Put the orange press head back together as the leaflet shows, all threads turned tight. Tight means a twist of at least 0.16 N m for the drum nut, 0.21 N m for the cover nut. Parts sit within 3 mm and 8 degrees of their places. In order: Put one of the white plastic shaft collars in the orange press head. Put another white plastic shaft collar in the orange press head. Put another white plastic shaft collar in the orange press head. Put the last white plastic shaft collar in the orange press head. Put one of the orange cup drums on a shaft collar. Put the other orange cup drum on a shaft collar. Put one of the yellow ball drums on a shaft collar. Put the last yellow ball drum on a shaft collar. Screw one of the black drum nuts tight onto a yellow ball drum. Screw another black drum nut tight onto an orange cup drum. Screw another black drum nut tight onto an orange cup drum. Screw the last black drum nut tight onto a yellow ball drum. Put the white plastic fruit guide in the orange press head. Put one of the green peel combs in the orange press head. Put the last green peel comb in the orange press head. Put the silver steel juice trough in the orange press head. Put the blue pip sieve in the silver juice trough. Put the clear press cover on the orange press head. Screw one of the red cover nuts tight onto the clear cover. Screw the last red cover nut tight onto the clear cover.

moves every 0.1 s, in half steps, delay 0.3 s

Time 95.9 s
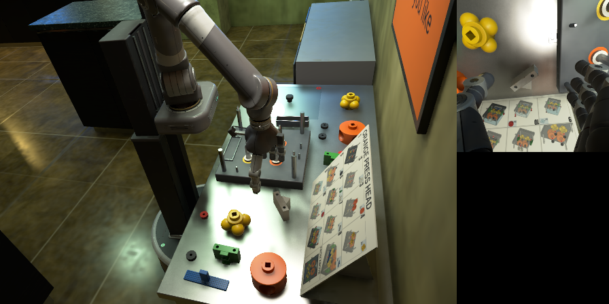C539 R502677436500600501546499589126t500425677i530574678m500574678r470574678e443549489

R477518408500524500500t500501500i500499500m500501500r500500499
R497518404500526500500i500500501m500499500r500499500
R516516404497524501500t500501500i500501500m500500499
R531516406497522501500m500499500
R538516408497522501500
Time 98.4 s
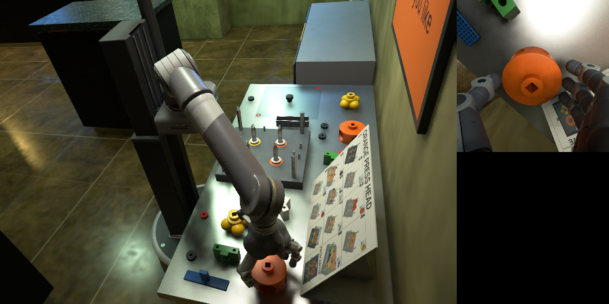C539 R500701371500600500582500557096t500437676i530556678m500557678r470555678e455591449

Rt500514501i500491500m500488500r500491500
Rt500518500i500491500m500488500r500491500
R500498500t500521499i500488499m500483499r500489499
R500492500i500491499m500480499r500491499
R500484500t500516498m500481499
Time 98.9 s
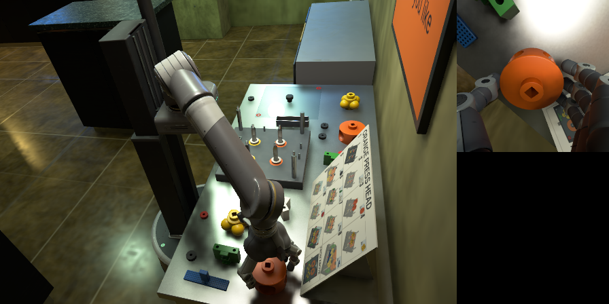C539 R500702371500600500582500557093t500440676i530549678m500556678r470548678e455592449

R500472500t500513499i500498500m500483499r500496500
R500464500t500511499i500499500m500485499r500498500
R500464500t500508500i500501500m500486500r500499500
R500472500t500507500i500502500m500487500r500501500
R500484500t500506500m500488500
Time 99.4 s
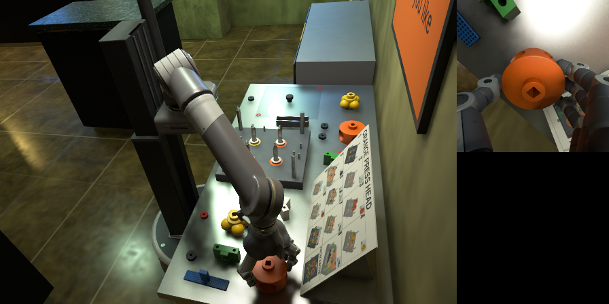C539 R500698371500600500582500557093t500442676i530543678m500557678r470543678e455589450

Rt500505500
Rt500506500m500487500
Rt500507500i500499500m500485499r500499500
R501494503
R503480511m500487500
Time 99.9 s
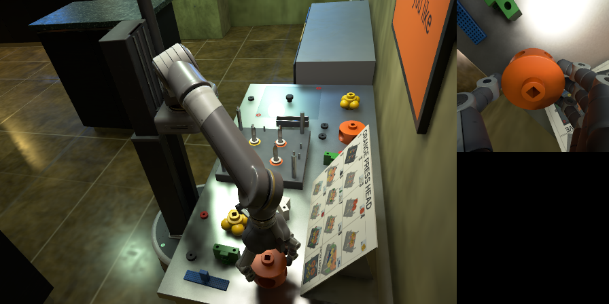C539 R500693371500600500582500557093t500441676i530545678m500557678r470544678e454588451

R504464524m500488500
R506456546t500507500
R510456567500502500500
R512460586
R513462596
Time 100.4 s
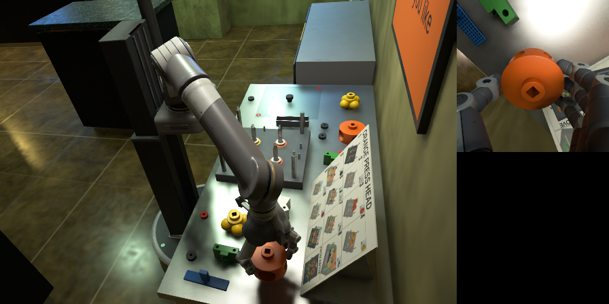C539 R501687377500600500582500557093t500440676i530544678m500557678r470544678e454581455

R514466598503502499500
R516468599
R516470599502502501500
R516472599502504501500e492454559
R516472599
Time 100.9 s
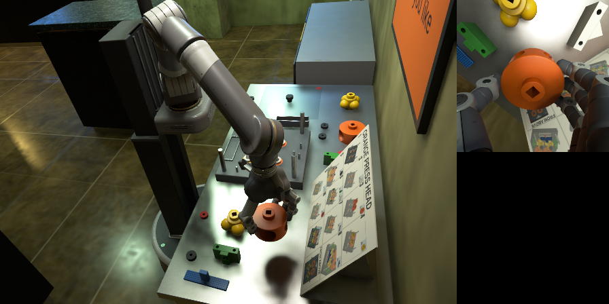C539 R505678403500600500583500555093t500440676i530544678m500557678r470544678e451562471

R516472599
R517470600502502501500
R516472599
R516472599503502499500
R516472599503502499500
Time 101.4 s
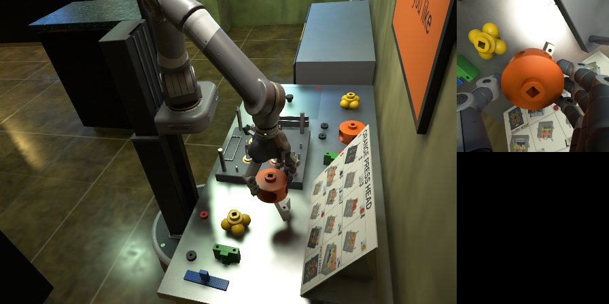C539 R510670431500600500585500553093t500440676i530544678m500557678r470544678e450550490

R516474599502502501500
R516476599502502501500
R516480599
R515486597503502499500
R514496584
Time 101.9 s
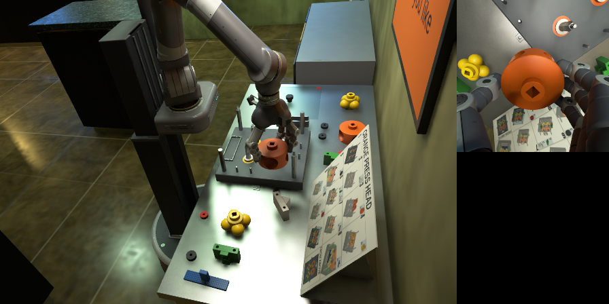C539 R514664459500600500586500551093t500440676i530544678m500557678r470544678e448542510

R513508570502502501500
R509522546
R504528524
R501518510
hold
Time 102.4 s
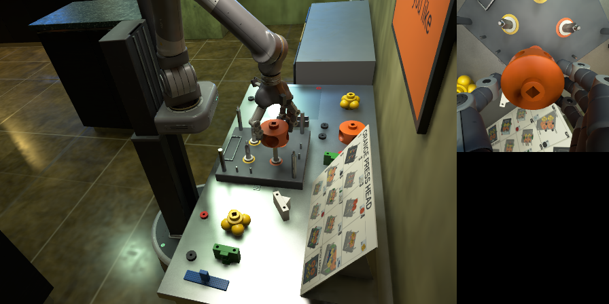C539 R518665480500600500587500550093t500440676i530544678m500557678r470544678e447540520

hold
hold
hold
hold
R499504497
R499512497
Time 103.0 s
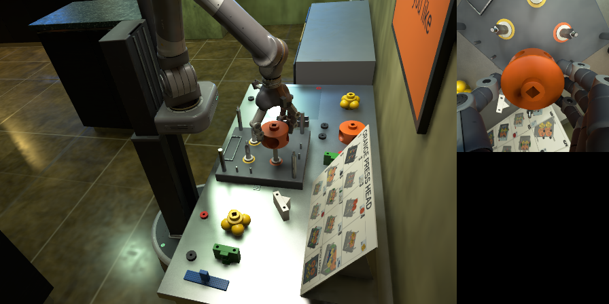C539 R518667481500600501587500550093t500440676i530544678m500557678r470544678e448540518

R498518499
R500522500
R500524500
R500524500
R500522500
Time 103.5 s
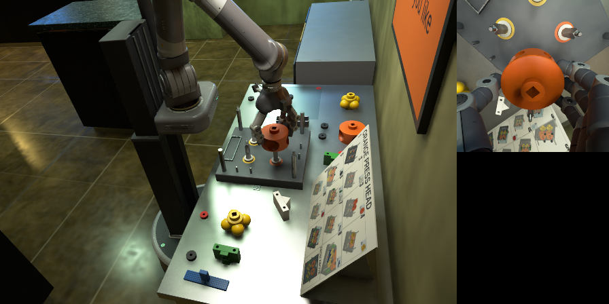C539 R518671481500600501587500550093t500440676i530544678m500557678r470544678e449541515

R499526502e505506477
R500534500
R498542499
R500544500
R500540500
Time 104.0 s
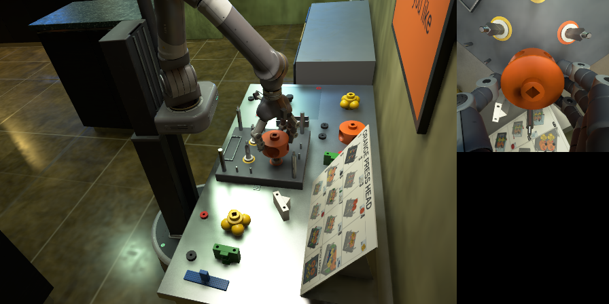C539 R518680481500600501587500550093t500440676i530544678m500557678r470544678e452543509

R500528500
R500518500498500499500
R500508500
hold
hold
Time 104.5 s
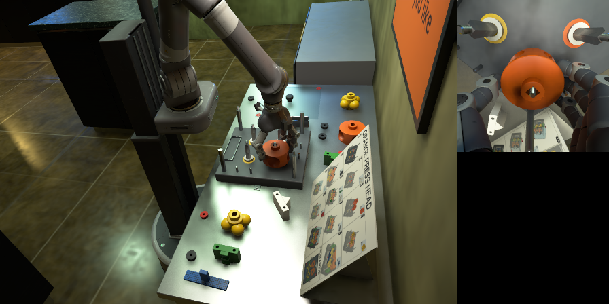C539 R518690481500600501587500550093t500440676i530544678m500557678r470544678e457546502

Rt500505500i500501500m500491500
Rt500502500i500501500m500497500
Rt500499500m500501500r500501500
Rt500498500i500502500m500502500r500503500
R500498500t500497500i500504500m500503500r500504500
R500494500t500496500i500505500m500504500r500505500
R500478500t500488500i500520500m500512500r500520500
R503458502t500484500i500524500m500516500r500525500
R516440508t500488500i500521500m500512500r500522500
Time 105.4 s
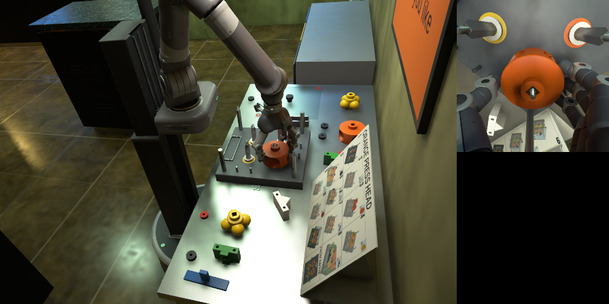C539 R518689481500600500587500550100t500437676i530547678m500560678r470547678e456546503

R535432515t500495500m500504500
R561444527
R583464538t500501500
R594486542
R597504544
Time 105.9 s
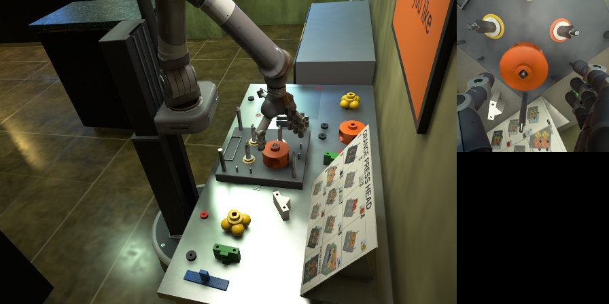C539 R525674484500600500587500550126t500425676i530572678m500574679r470572678e454543511

R596516543
R594522542e571538466
R594526542
R594528542
R594528542
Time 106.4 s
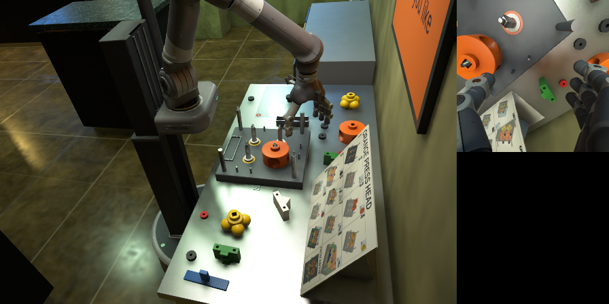C539 R552675496499600500587500550125t500425676i530572678m500573679r470572678e471551502

R594528542
R592526541
R591526540
R581524537499500497500
R568520531
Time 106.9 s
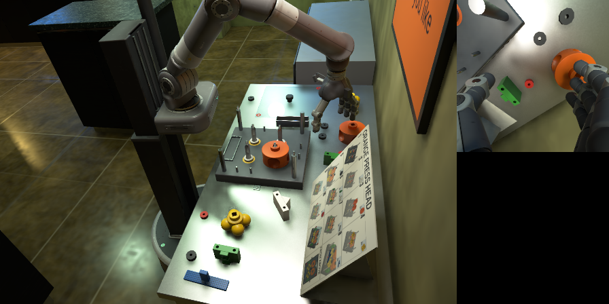C539 R578683508499600501587501550125t500425676i530572678m500573679r470572678e493565501

R553516524
R542512517
R524506508
hold
hold
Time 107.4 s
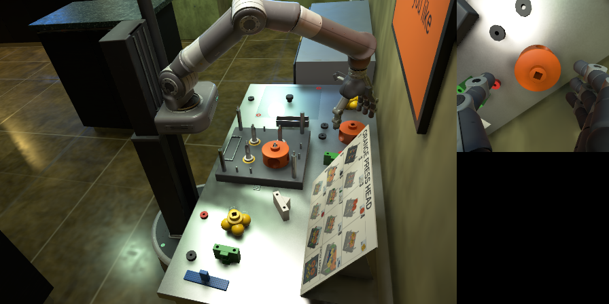C539 R596688516499600500587500549125t500425676i530572678m500573679r470573678e508577505

hold
R500500500500476500500
R499500502500450500500
R498500499500442500500e497506482
R500500500500446500500
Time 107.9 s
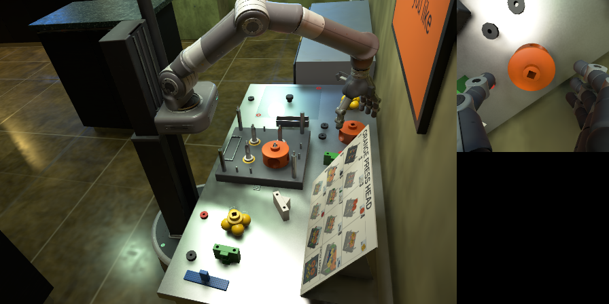C539 R597688516500600500583500556125t500425676i530572678m500573679r470573678e508578505

R500500500500468500500
R499500502500490500500
hold
hold
R499518497t500504500i500496500m500497500r500496500
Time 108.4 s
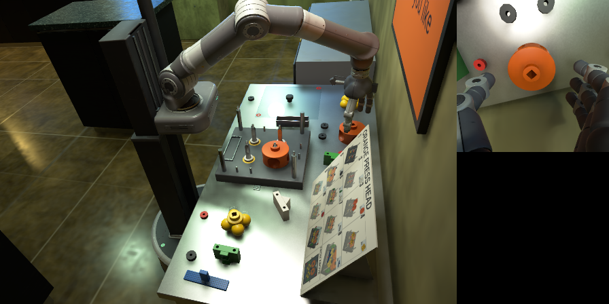C539 R597688516500600500556500583125t500425676i530572678m500573679r470573678e508579502

R499538497t500512500i500488500m500489500r500488500
R499550497i500488500
R500552500t500509500i500488500m500489500r500488500
R500542500t500505500i500489500m500489500r500488500
R500528500t500504500i500495500m500489500r500495500
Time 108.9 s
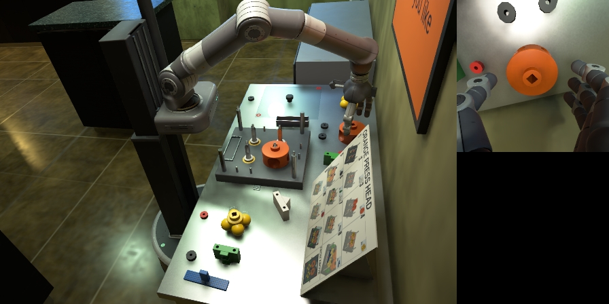C539 R597695516500600500557500582109t500433676i530563678m500565678r470564678e510582501

R498512499t500506500i500495500m500496500r500495500
R498502499t500508500i500497500m500501500r500497500
Rt500503500i500496500m500497500r500496500
Rt500510500i500493500m500491500r500493500
Rt500516499i500491499m500486499r500491499
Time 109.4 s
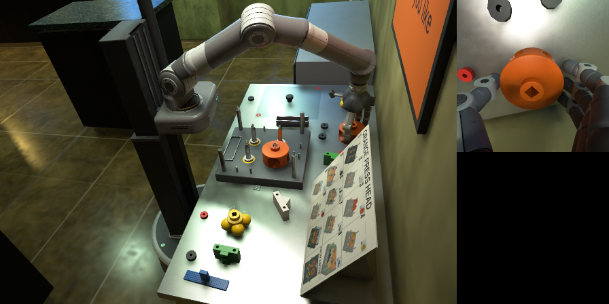C539 R597702516500600500557500582095t500439676i530553678m500557678r470553678e512585501

hold
R500492500t500520499i500490499m500481499r500490499
R500482500t500517499m500481499
R500472500t500513499i500494500m500483499r500495500
R500466500t500510500i500497500m500485500r500498500
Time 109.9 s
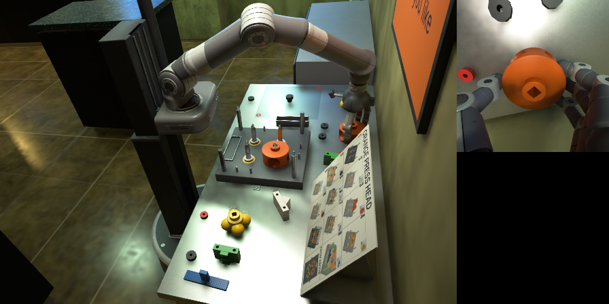C539 R597702516500600500557500582093t500443676i530545677m500559678r470544677e511585501

R500466500t500507500i500499500m500487500r500500501
R500472500t500506500i500501500m500488500r500501500
R500484500t500505500r500501500
Rm500489500
Rt500507500i500499500m500487500
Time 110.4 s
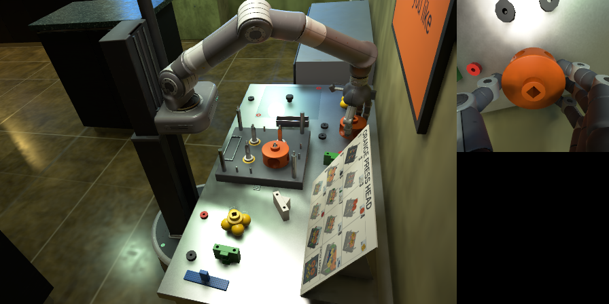C539 R597694516500600500557500582093t500442676i530544678m500558678r470544678e509581502

Rt500508500m500485500r500499500
R500494500r500498500
R500476500m500486500
R497456501i500499500m500488500
R491436499r500499500e478472501
R485422498500502500500e469464500
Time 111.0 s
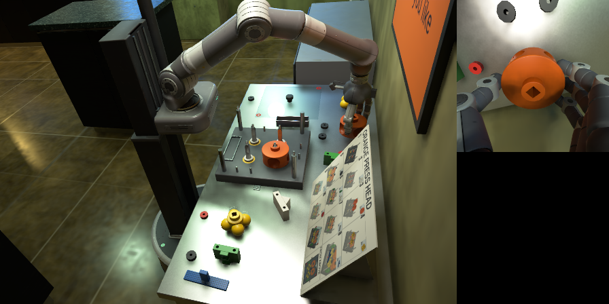C539 R597693516500600500557500582093t500441676i530544678m500557678r470544678e509580502

R470416495500506500500e458450502
R452416494500510500500e445440505
R433428491499512502500e431436504
R418444489499516502500
R407462487500518500500
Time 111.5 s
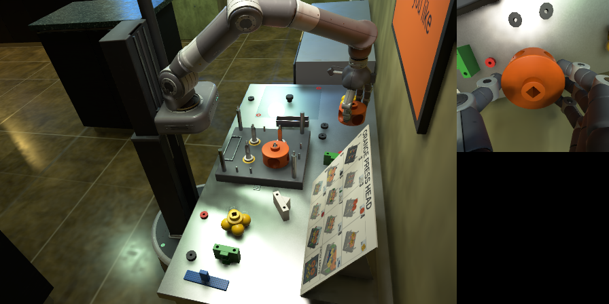C539 R592674515501600500559499580093t500441676i530544678m500557678r470544678e498568503

R402474486500518500500
R400486487501518503500
R400494487501518503500
R400500487499520502500
R400502487499520502500
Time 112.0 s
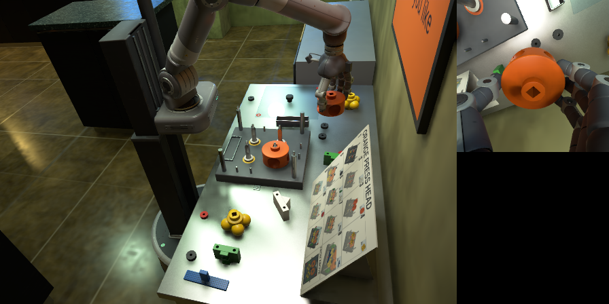C539 R568662512502600499571499570093t500441676i530544678m500557678r470544678e475551507

R402504486501518503500
R407504487501516503500
R418508489500516500500
R431510490500514500500
R450516493499510502500
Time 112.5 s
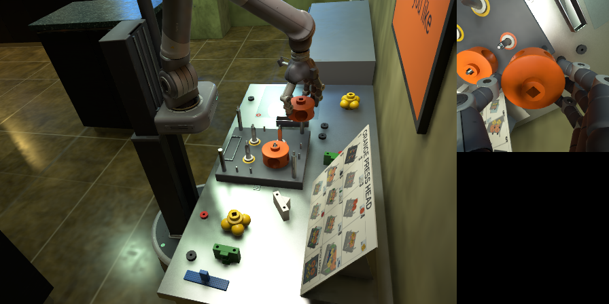C539 R540663508501600499583500556093t500441676i530544678m500557678r470544678e454541520

R468520494
R485512498501502503500
R496502500
hold
hold
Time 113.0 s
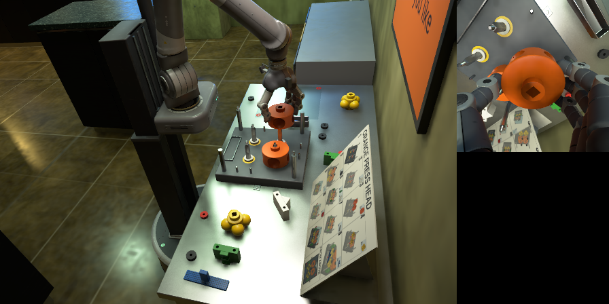C539 R525667506501600499588500548093t500441676i530544678m500557678r470544678e448539526

R498504499
R498512499499498497500
R498518499
R499522502
R500524500
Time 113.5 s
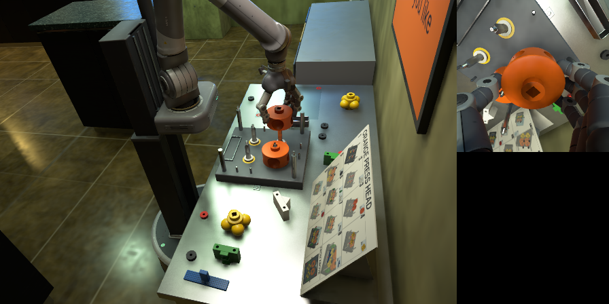C539 R525668506500600499588500548093t500441676i530544678m500557678r470544678e448539526

R500524500
R500522500
R500526500
R500534500
R500542500500500500500
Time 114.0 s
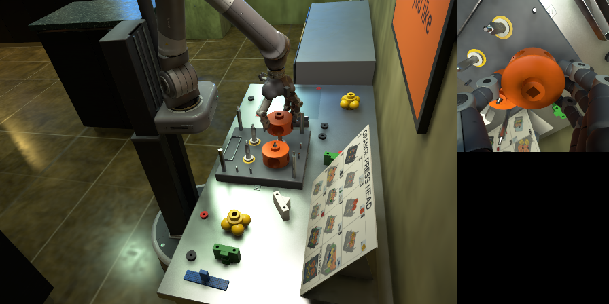C539 R525675506501600499587499549093t500441676i530544678m500557678r470544678e452540521

R500542500
R500540500e525512468
R498530499
R498518499
R499506502
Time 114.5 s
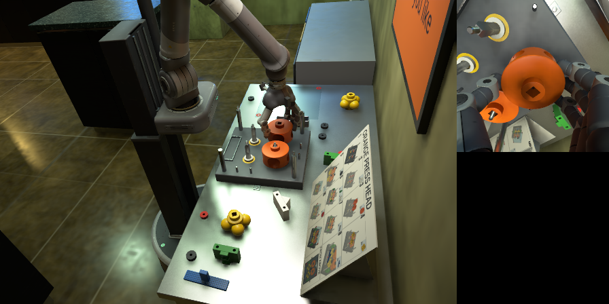C539 R525686506501600499587500549093t500441676i530544678m500557678r470544678e460543513

hold
hold
Rt500506500m500490500
Rt500502500m500497500r500499500
Rt500499500i500501500m500501500r500501500
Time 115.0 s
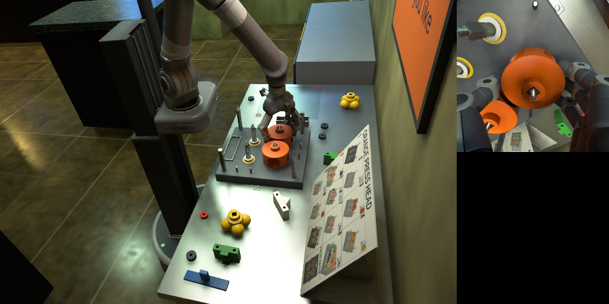C539 R525690506501600499587499549096t500440676i530544678m500559678r470544678e461544511

Rt500498500i500503500m500502500r500503500
R500498500t500497500i500504500m500503500r500504500
R500496500t500496500i500505500m500504500r500505500
R500488500t500490500i500518500m500510500r500518500
R500480500t500493500m500507500
R500472500t500498500i500513500m500502500
R500468500m500497500
R500480500
hold
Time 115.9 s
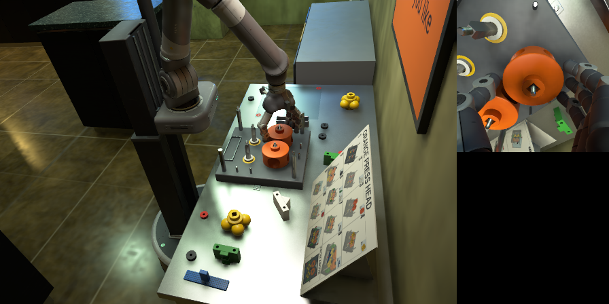C539 R525686506501600499587499549112t500432676i530561678m500567679r470561678e458543514

hold
hold
R499476502t500502500i500499500m500498499r500499500
R502452504t500504500i500498500m500500499r500498500
R514436511500496500500t500502500i500499500m500498500r500499500
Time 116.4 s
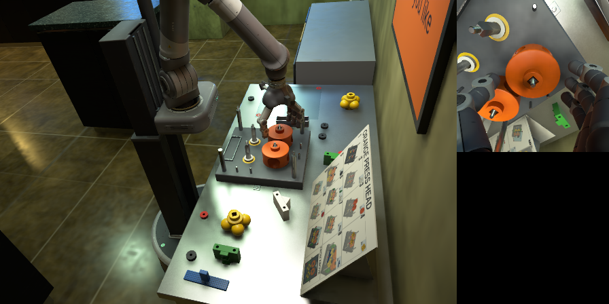C539 R525683506501600499587499549107t500434676i530563678m500564679r470563678e456542515

R531430522500494500500m500499500
R554442538502488501500
R572462555502484501500
R582486561499482502500
R585502565500482500500
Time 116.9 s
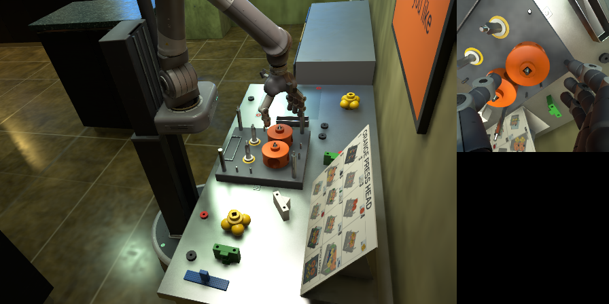C539 R530668510502600499586499552103t500436676i530562678m500562678r470562678e451540523

R583514566502482501500
R583520564500482500500
R583524564501482498500
R582526565501482498500
R583526564501480498500e585550492
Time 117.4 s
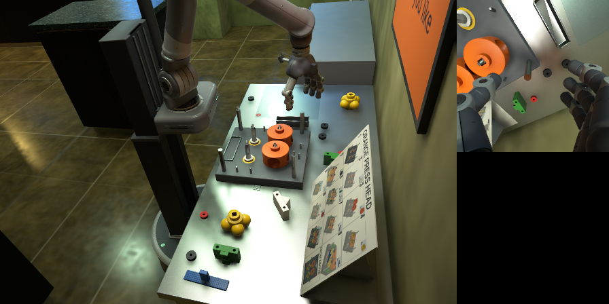C539 R552667527500600499575501566103t500436676i530562678m500562678r470562678e472547513

R583526564501480498500e583554500
R581526563501482498500
R581526563501482498500
R584526562501482498500
R584526562499482497500
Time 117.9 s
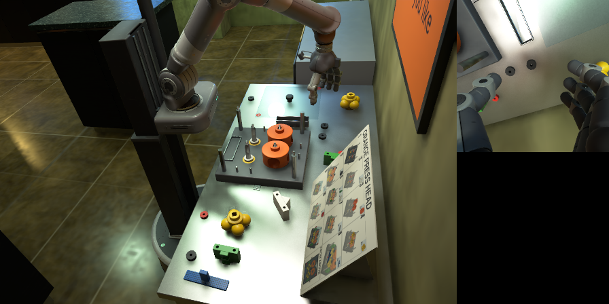C539 R576674545499600500562501578103t500436676i530562678m500562678r470562678e496562513

R579528562499482497500
R575530561501482498500
R569530552501484498500
R559530542501486498500
R542528531502490497500
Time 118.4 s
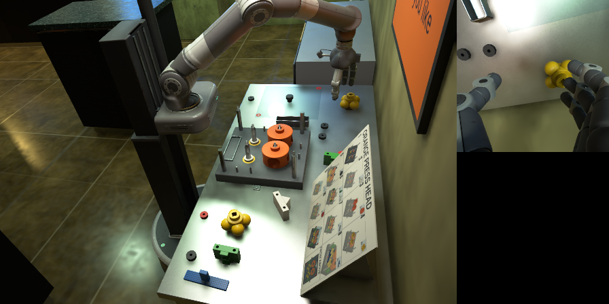C539 R598682563499600500548501588103t500436676i530562678m500562678r470562678e516582525

R529528518500494496500
R514516508
hold
hold
R499498497500500500500
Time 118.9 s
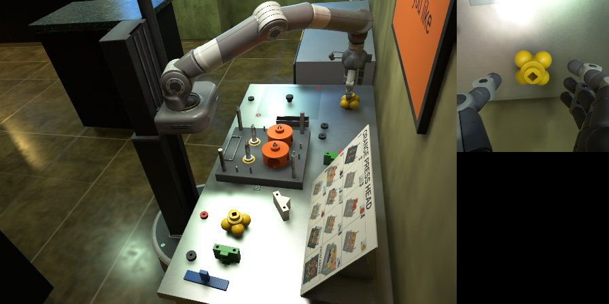C539 R611690572500600500539500592103t500436676i530562678m500562678r470562678e524595534

hold
hold
R500520500t500503500i500495500m500496500r500496500
R500542500t500511500i500488500m500488500r500488500
R500556500i500488500m500488500r500488500
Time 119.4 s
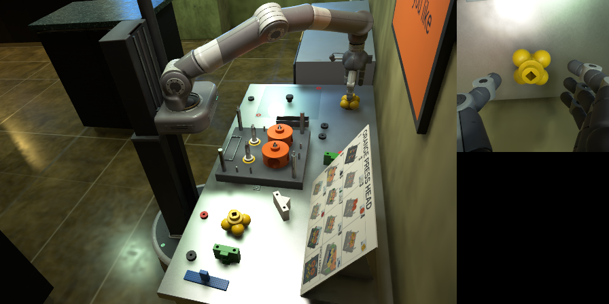C539 R611690572500600500539500592103t500436676i530562678m500562678r470562678e523595533

R500556500t500509500i500488500m500488500r500488500
R498544499t500506500i500488500m500488500r500488500
R498530499t500505500i500495500m500495500r500490500
R500514500t500507500i500495500m500495500r500495500
Rt500501500i500499500m500499500r500499500
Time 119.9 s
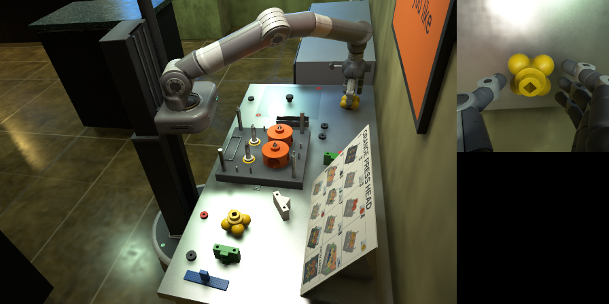C539 R611702572500600500539500592080t500446676i530549678m500549678r470549678e526601534

Rt500506500i500496500m500496500r500498500
Rt500513498i500493499m500493499r500493499
Rt500519497i500490498m500491498r500490498
Rt500517497
R500492500t500520497i500486498m500491499r500485498e499500490
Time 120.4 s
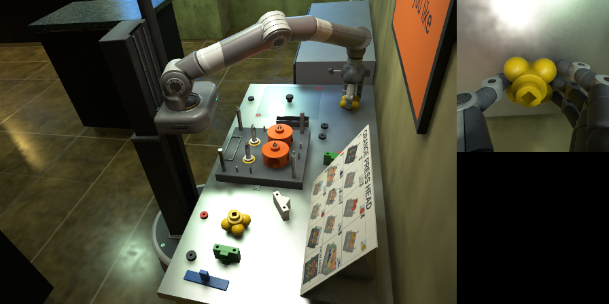C539 R611705572500600500539500592069t500450676i530543678m500542678r470543678e526602534

R500482500e498496492
R501472498
R500466500t500519497m500494499r500487498
R499466502
R498472499t500518497i500488498m500495499r500488498
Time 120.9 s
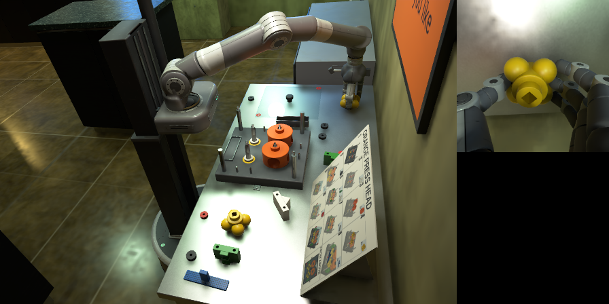C539 R611703572500600500539500592061t500452676i530542678m500536677r470542678e526601532

R500486500t500517497
R500494500m500496499
R500498500i500489499
hold
R498496499
